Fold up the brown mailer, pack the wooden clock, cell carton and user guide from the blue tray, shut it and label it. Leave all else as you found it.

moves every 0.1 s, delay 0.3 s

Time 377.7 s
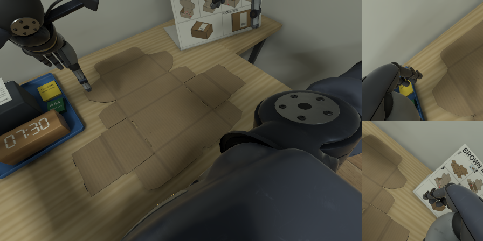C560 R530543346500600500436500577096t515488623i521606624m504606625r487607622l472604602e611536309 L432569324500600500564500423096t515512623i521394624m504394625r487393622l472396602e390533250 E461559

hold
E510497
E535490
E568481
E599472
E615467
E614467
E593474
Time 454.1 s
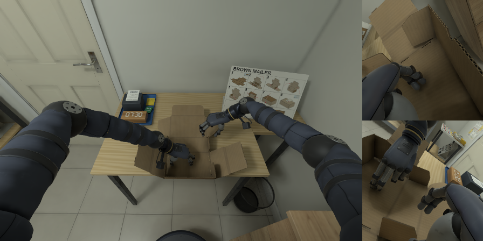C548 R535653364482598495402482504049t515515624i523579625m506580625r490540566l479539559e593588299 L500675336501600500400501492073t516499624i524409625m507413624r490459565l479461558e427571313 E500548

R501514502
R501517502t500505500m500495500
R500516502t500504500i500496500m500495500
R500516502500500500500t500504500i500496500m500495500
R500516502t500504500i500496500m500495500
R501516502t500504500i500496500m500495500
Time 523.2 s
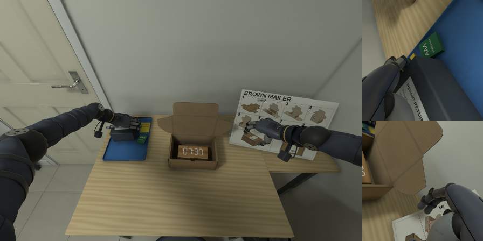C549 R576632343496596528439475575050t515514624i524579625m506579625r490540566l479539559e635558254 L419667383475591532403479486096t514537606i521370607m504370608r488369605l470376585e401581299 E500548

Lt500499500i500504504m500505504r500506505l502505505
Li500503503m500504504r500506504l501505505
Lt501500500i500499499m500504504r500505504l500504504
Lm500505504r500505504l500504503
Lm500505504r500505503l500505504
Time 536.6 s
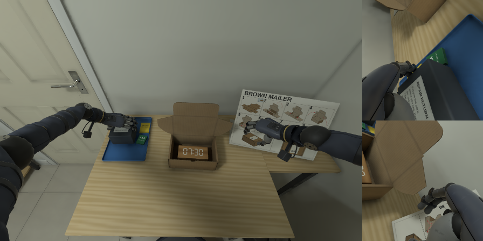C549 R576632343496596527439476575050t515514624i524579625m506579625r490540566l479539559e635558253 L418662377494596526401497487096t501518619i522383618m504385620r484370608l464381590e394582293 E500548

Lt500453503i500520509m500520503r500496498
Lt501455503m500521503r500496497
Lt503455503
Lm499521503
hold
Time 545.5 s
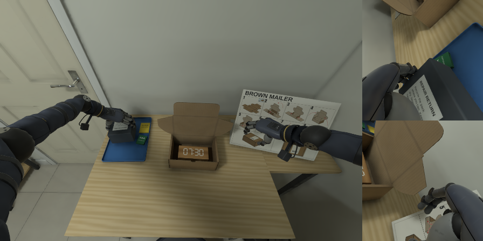C549 R576632342496596527439476575050t515514624i524579625m506579625r490540566l479539559e636558252 L419656377495598520401497489096t523517621i521386620m504387623r487387619l473398603e397578295 E500548

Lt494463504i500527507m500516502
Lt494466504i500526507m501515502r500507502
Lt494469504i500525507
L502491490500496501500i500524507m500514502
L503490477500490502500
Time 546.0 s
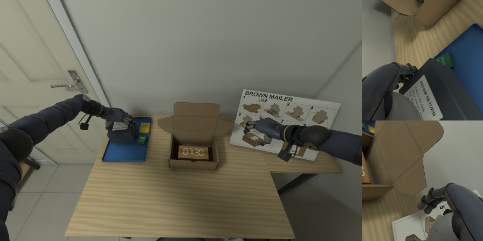C549 R576632342496596527439476575050t515514624i524579625m506579625r490540566l479539559e636558252 L419655376495598520401497489096t523518621i521385620m504387623r487387619l473398603e396577295 E500548

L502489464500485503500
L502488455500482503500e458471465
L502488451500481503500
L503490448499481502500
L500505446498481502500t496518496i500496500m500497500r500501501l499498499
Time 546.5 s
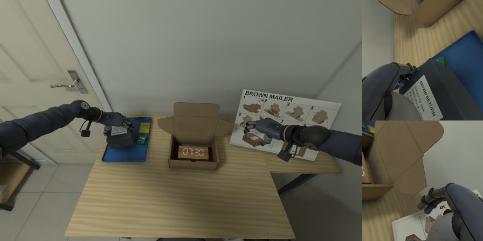C549 R576631343496596527439476575050t515514624i524579625m506579625r490540566l479539559e636557252 L419655364487598517405492470096t523517621i521386620m504387623r487388619l473398603e382570284 E500548

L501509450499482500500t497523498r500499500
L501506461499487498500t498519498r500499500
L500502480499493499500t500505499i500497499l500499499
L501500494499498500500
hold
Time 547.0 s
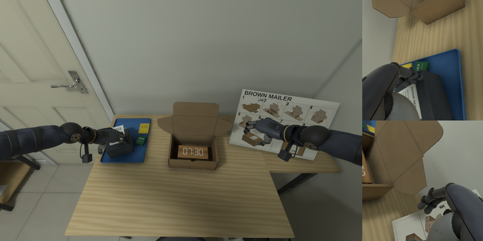C549 R576631343496596527439476575050t515514624i524579625m506579625r490540566l479539559e635558253 L419653341480597512418491443096t515511623i521395625m504394625r487393621l472396602e370560271 E500548

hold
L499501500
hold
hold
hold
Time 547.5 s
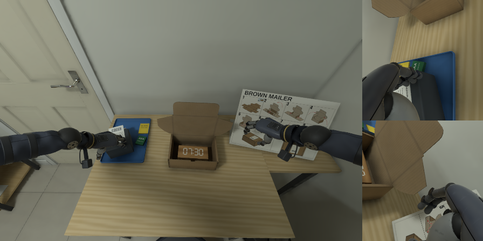C549 R576631343496596527439476575050t515514624i524579625m506579625r490540566l479539559e635558253 L420654338481597511420491440096t515513623i521394624m504394625r487393621l473398604e368560268 E500548

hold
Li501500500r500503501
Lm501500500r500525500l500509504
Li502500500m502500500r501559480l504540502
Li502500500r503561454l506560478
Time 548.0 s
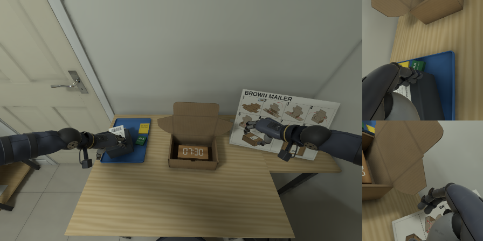C549 R576631343496596527439476575050t515514624i524579625m506579625r490540566l479539559e635558253 L420654338481597511420491440096t515513623i521394624m504394625r487393621l473398604e368560268 E500548

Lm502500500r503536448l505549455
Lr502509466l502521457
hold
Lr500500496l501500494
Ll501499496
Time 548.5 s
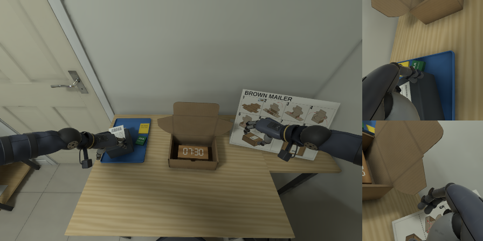C549 R576631343496596527439476575050t515514624i524579625m506579625r490540566l479539559e635558253 L420654338481597511420491440096t515513623i524394624m506394625r490460570l478462568e369560268 E500548

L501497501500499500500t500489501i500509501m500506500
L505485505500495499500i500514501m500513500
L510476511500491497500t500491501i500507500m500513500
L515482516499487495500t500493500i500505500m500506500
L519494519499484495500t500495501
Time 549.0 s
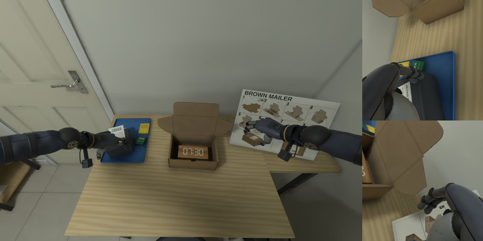C549 R576631343496596527439476575050t515514624i524579625m506579625r490540566l479539559e636558253 L420651339481598510422491438088t515504624i523403625m507400625r490460566l479461560e369560268 E500548

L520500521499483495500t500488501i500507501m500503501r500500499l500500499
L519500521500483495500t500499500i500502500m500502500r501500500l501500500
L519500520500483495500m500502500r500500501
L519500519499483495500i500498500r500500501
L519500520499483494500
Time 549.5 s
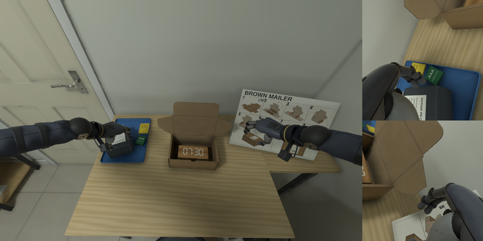C549 R576631343496596527439476575050t515514624i524579625m506579625r490540566l479539559e635558253 L430647349488599504442497419069t515493625i523411626m506408625r490460566l479461559e373563275 E500548

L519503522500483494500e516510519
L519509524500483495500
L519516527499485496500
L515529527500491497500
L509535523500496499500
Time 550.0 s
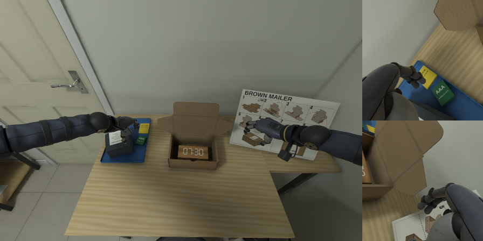C549 R576631343496596527439476575050t515514624i524579625m506579625r490540566l479539559e636558253 L441649361497600501470500405074t515498624i524409626m506409625r490460566l479461560e381569285 E500548

L503523513
L500507504501500500500
hold
hold
hold
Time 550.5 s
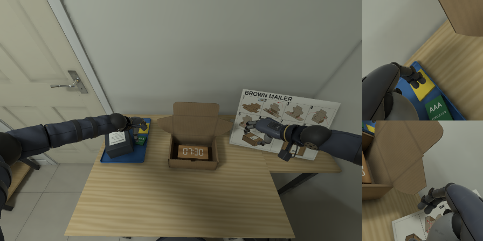C549 R576631343496596527439476575050t515514624i524579625m506579625r490540566l479539559e635557253 L445660370500600499479499402074t515498624i524409626m506409625r490460566l479461560e391577292 E500548

L500500501
L500501501
L500502501
L499502501
hold
